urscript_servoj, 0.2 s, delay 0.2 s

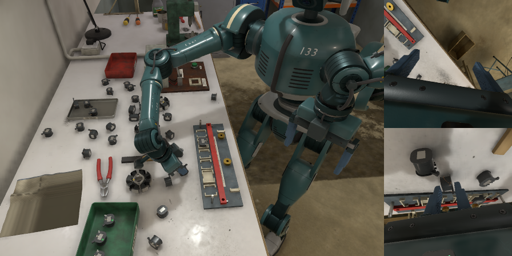R joints 78 25 -97 70 -72 92 62, 445 -125 838, -48 9 -87, -29 -95 6, 27. L joints -29 130 48 121 125 -82 54, 351 225 1101, 0 0 -100, 0 100 0, 110. Torso joints 387. Base. Camera 847 340 1568, -52 -53 -67, -71 71 -1
servoj([1.3574, 0.4336, -1.6878, 1.2258, -1.2606, 1.6020, 1.0829]) # right
rq_move(192) # right
servoj([-0.5021, 2.2671, 0.8337, 2.1137, 2.1856, -1.4288, 0.9474]) # left
rq_move(0) # left
set_torso([0.387])
set_base([0.000, 0.000, 0.0000])

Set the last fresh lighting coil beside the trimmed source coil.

servoj([1.4632, 0.6572, -1.6829, 1.4122, -1.3356, 1.6178, 1.0723]) # right
rq_move(132) # right
set_base([0.000, 0.000, -0.0001])
